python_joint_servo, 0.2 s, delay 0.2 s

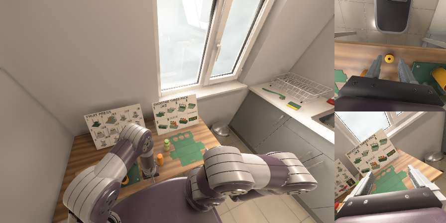R joints 110 3 84 101 -93 -73 -169, 209 -405 216, 92 -25 -29, -33 -90 -29, 94. L joints -46 38 40 106 3 -4 37, 254 -9 49, 1 0 -100, 11 99 0, 46. Torso joints 817. Base. Camera 17 -30 876, 67 -24 -71, -34 -94 0
right.servo_j([1.912, 0.050, 1.459, 1.754, -1.615, -1.268, -2.958])
right.gripper.move(0.094)
left.servo_j([-0.795, 0.660, 0.703, 1.851, 0.048, -0.078, 0.638])
left.gripper.move(0.046)
torso.move(0.817)
base.move(0.000, 0.000, 0.000)

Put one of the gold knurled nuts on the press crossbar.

left.servo_j([-0.786, 0.729, 0.704, 1.789, 0.051, -0.087, 0.625])
left.gripper.move(0.049)
